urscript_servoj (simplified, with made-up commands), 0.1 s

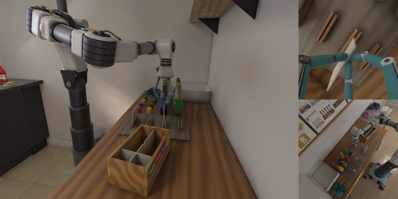R joints 72 27 -82 105 74 -93 68, 546 -30 141, 0 1 -100, 99 13 0, 0, tips 0 -7 199, 3 3 199, -5 3 198. Torso joints 487. Base. Camera 634 -853 427, -20 93 -30, 98 21 1
servoj([1.2593, 0.4784, -1.4358, 1.8319, 1.2952, -1.6253, 1.1915])
rq_move(255)
set_thumb([0.000, -0.007, 0.199])
set_index([0.003, 0.003, 0.199])
set_middle([-0.005, 0.003, 0.198])
set_torso([0.487])
set_base([0.000, 0.000, 0.0000])

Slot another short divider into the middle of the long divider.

servoj([1.3111, 0.6162, -1.4085, 1.9409, 1.3738, -1.6512, 0.9833])
rq_move(233)
set_thumb([0.000, 0.008, 0.192])
set_index([-0.015, -0.009, 0.189])
set_middle([0.014, -0.008, 0.189])
set_base([0.000, 0.000, 0.0002])
